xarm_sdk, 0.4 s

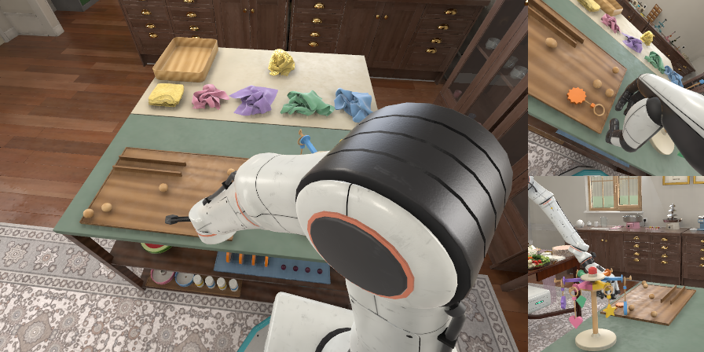R 365 374 857, -1 -1 -100, 99 13 -2, 10, tips 24 44 154, 25 89 156, 9 62 105, -14 57 94, -30 56 85. Base. Camera 13 177 1587, 60 15 -79, 25 -97 0
arm.set_servo_cartesian([364.6, 374.3, 856.9, -179.1, 0.2, 97.5])
arm.set_gripper_position(63)
arm.move_thumb(24.3, 44.4, 154.3)
arm.move_index(25.0, 89.4, 156.4)
arm.move_middle(9.3, 62.2, 105.3)
arm.move_ring(-13.9, 57.1, 93.8)
arm.move_little(-29.9, 55.7, 84.9)
base.move(0.0, 0.0, 0.0)

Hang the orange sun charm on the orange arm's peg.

arm.set_servo_cartesian([368.2, 379.7, 847.2, -180.2, -0.5, 96.0])
arm.set_gripper_position(66)
arm.move_thumb(24.2, 44.4, 154.4)
arm.move_index(24.9, 88.8, 156.4)
arm.move_middle(9.3, 62.3, 105.5)
arm.move_ring(-14.0, 57.1, 93.5)
arm.move_little(-29.6, 55.7, 84.4)
base.move(0.1, 0.1, 0.0)
